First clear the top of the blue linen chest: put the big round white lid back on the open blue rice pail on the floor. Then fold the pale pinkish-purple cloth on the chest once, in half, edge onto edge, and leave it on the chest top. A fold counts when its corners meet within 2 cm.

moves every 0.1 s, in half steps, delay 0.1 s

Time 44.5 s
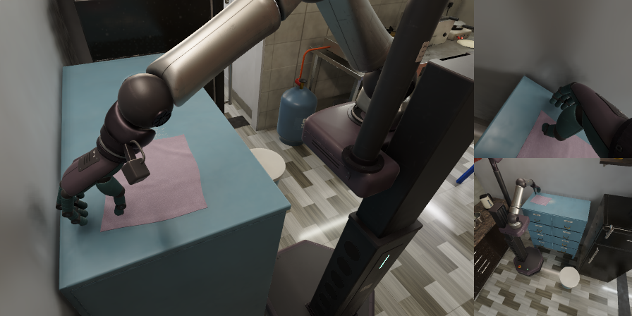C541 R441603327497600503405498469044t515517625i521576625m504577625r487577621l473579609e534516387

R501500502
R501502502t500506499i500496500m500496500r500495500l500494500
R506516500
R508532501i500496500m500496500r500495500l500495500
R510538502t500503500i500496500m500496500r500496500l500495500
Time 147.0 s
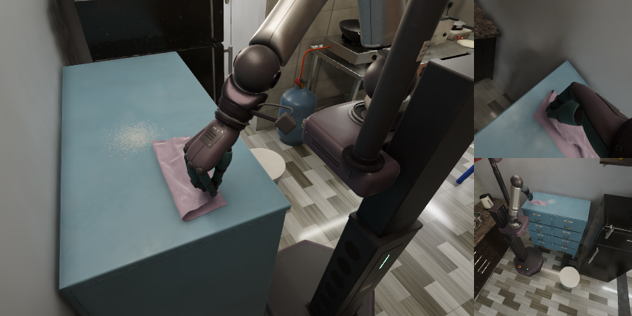C541 R491602343502600507422506437000t514546625i521552626m504548626r488547622l472549610e558496412

R516522500
R514524498
R512522495
R509516498
hold
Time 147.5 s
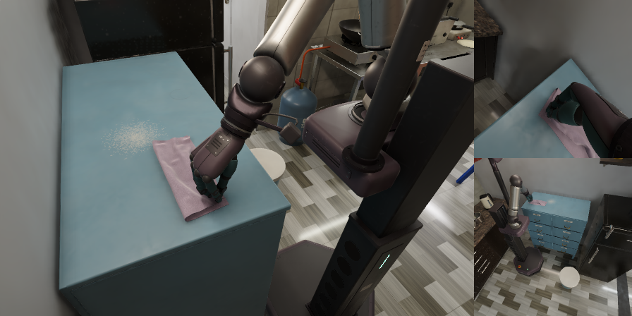C541 R494607343502600507422506437000t514546625i521552626m504548626r488547622l472549610e558496408

hold
hold
R503500500
hold
Rt503516494r500501500
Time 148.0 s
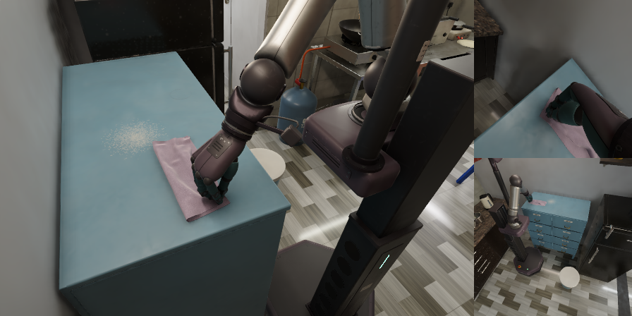C541 R494608343502600507422506437000t514546625i521552626m504548626r488547622l472549610e558496408

Rt502506497i500496498m500502499r499507501l499506501
Rt502490500i500511500m500515500r499518501l498516501
Rt501475501i500520500m500520500r499525500l500522500
Rt501480501i500517500m500520500r500519499l501520499
Rt500483499i500513499m500512499r501510499l501511499
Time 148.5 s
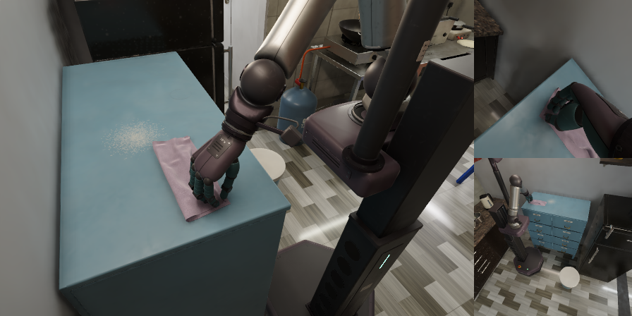C541 R494608343502600507422506437018t515531625i521565626m504564626r486567623l471567610e558496408

Rt500492499m500507499r501504499l501506499
hold
hold
hold
hold
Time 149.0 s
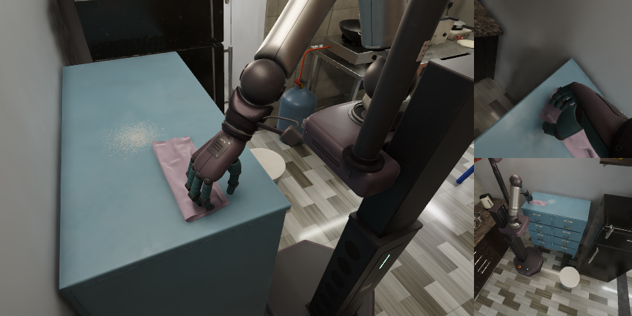C541 R494608343502600507422506437039t515520625i521574625m504574625r488574621l473576609e558496408

hold
R501496502
R501492502
R503486500
R503472500
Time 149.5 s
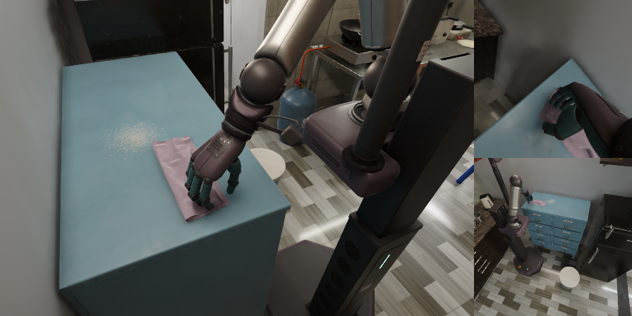C541 R494607343502600507422506437039t515520625i521574625m504574625r488574621l473576609e558496408

R503458503
R499444508
R496438517e520494543
R489434527e522496547
R484434537e523496549
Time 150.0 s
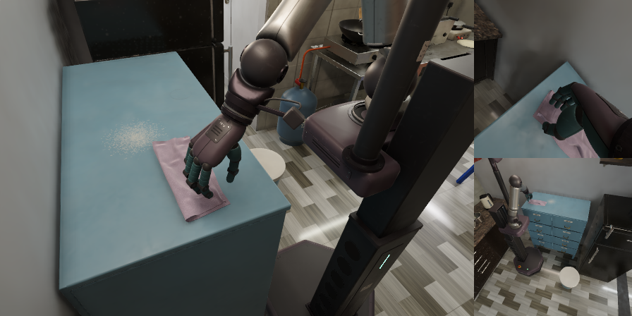C541 R493598344502600507422506437039t515520625i521574625m504574625r488574621l473576609e561494412

R487450532e518496534
hold
hold
hold
R501498502
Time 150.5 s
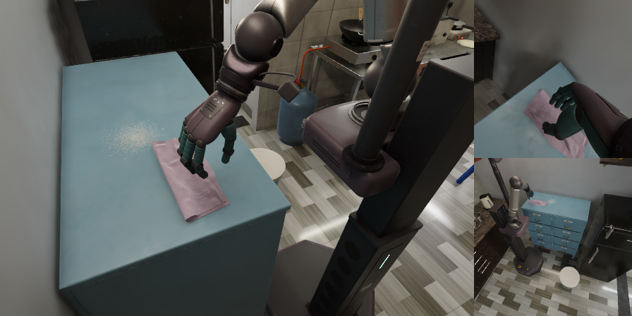C541 R491591348502600507422506437039t515520625i521574625m504574625r488574621l473576609e565494419

hold
R503496503t500494500i500505500m500505500r500506500l500505500
R506478510t500488500i500512500m500512500r500513500l500512500
R510458518
R513440525
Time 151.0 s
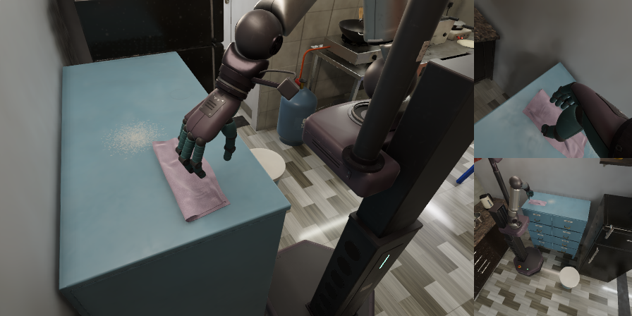C541 R491590349502600507422506437055t515512625i521582625m504582625r487583621l472585609e565493419

R515432530r500502500
R515430530
R513434528
R511452519
R507472512
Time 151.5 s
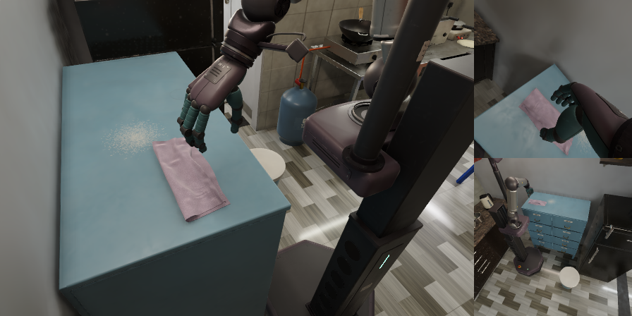C541 R493577354502600507422505438063t515508625i521586625m504586625r487587621l472588609e576491422

hold
R504494502
hold
hold
hold
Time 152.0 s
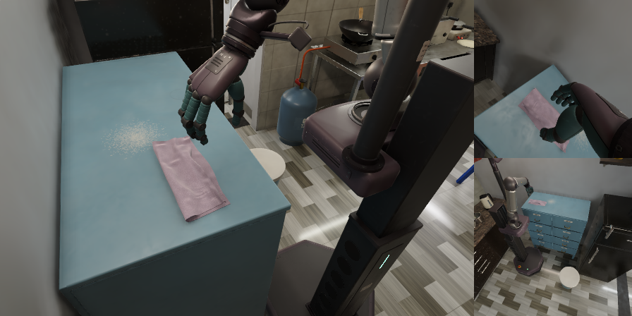C541 R494575355502600507422506437063t515508625i521586625m504586625r487587621l472588609e579490422

hold
hold
hold
hold
hold
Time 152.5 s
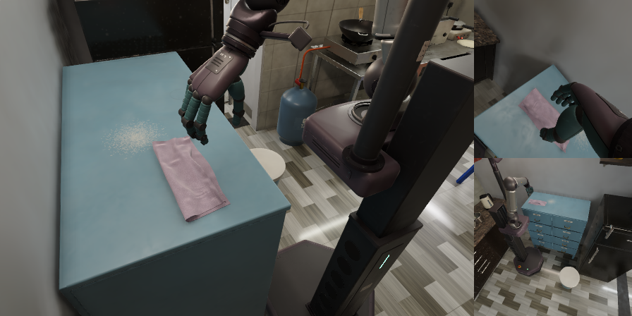C541 R494575355502600507422506437063t515508625i521586625m504586625r487587621l472588609e579490422

hold
hold
hold
hold
hold
